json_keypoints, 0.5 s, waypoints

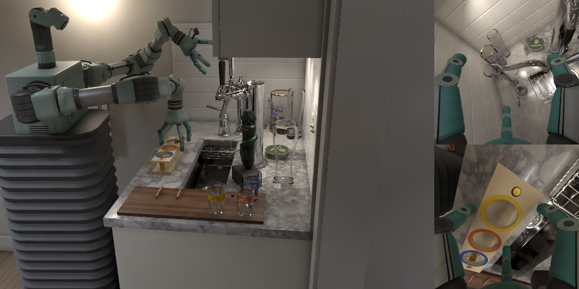R 465 109 61, 0 -1 -100, 99 -13 0, 115, tips 0 -66 146, 56 33 147, -56 32 146. L 602 334 356, 81 -11 -57, -14 -99 0, 142, tips 0 82 147, 71 -41 147, -71 -41 147. Base. Camera 681 -1472 678, -3 93 -37, 100 3 -2
{"right": {"points": [465.1, 110.7, 180.6, 398.4, 117.7, 60.5, 531.9, 100.3, 60.7], "thumb": [0.0, -65.6, 146.2], "index": [56.3, 33.0, 146.6], "middle": [-56.5, 32.4, 146.3]}, "left": {"points": [504.3, 347.3, 424.9, 590.8, 253.8, 356.0, 612.8, 414.4, 356.4], "thumb": [0.0, 82.0, 146.6], "index": [71.1, -41.0, 146.5], "middle": [-71.1, -41.0, 146.5]}, "base": [0.0, 0.0, 0.000]}

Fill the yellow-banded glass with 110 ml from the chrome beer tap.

{"right": {"points": [463.3, 74.0, 234.6, 402.8, 79.4, 111.1, 536.6, 65.0, 118.5], "thumb": [0.0, -65.5, 146.2], "index": [56.8, 33.7, 146.1], "middle": [-56.9, 32.5, 146.2]}, "left": {"points": [504.4, 347.4, 424.8, 590.9, 253.9, 355.9, 613.0, 414.5, 356.3]}, "base": [0.0, -0.1, 0.000]}
